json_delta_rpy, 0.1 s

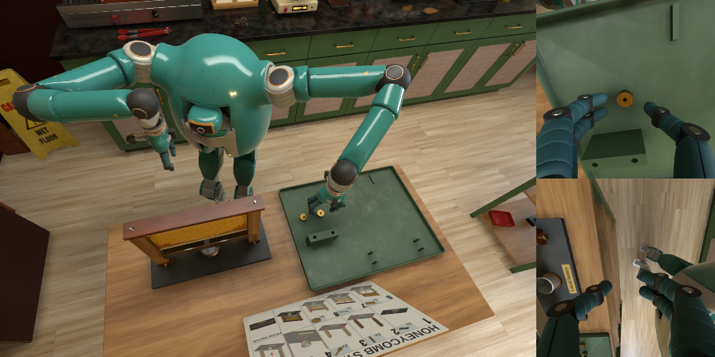R 307 -68 1056, -1 1 -100, -90 -44 1, 37, tips 0 -28 145, 12 27 147, -12 26 147. L 302 455 913, 1 -1 -100, -22 97 -2, 50, tips 0 34 145, 12 -33 147, -12 -33 147. Base. Camera 732 289 1742, -53 -5 -85, -18 98 6

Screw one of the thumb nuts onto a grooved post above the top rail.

{"right": {"grip": 0.30}, "left": {"position": {"x": 0.2, "y": -0.1, "z": -2.2}, "rotation": {"roll": 0.2, "pitch": 0.2, "yaw": 0.3}, "grip": 0.38, "thumb": {"thumb_x": 0.0, "thumb_y": -1.6, "thumb_z": -0.1}, "index": {"index_x": 0.0, "index_y": 3.2, "index_z": 0.0}, "middle": {"middle_x": 0.0, "middle_y": 2.1, "middle_z": 0.0}}}
